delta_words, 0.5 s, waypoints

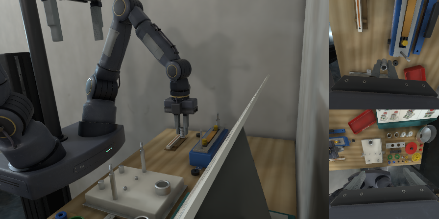R -182 -33 549, 0 100 0, -44 0 -90, 110. L 42 310 835, 0 100 0, 90 0 -44, 18. Base. Camera 445, -2 26 97, 100 7 0

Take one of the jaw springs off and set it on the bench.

R right 1 tipaway 0 L left 30 down 98 away 4 tipaway 0 close 4 B500500500
